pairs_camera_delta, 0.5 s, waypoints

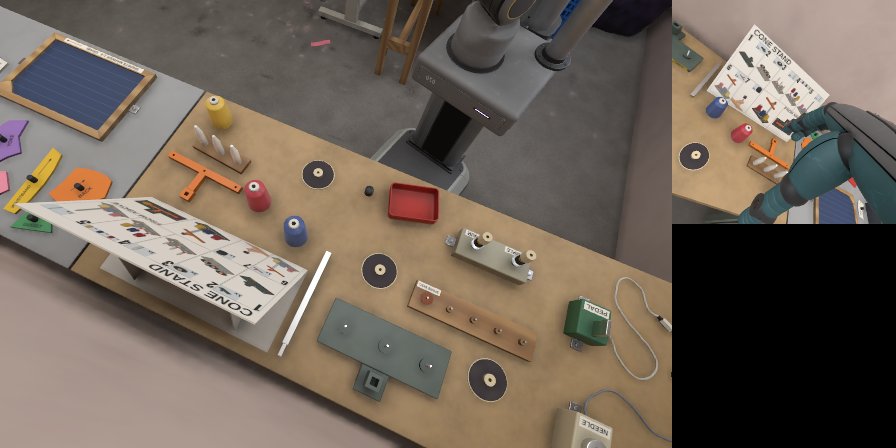R 10 -384 524, -5 36 93, -65 70 -30, 81, tips 13 -10 103, 18 89 104, 3 90 105. Base. Camera 761, 5 -36 -93

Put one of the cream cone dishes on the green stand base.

position x=+0 y=+1 z=+0 rotation rx=+0.1 ry=+0.0 rz=+0.0 | base forward=+131 left=+42 turn_left=+9.2
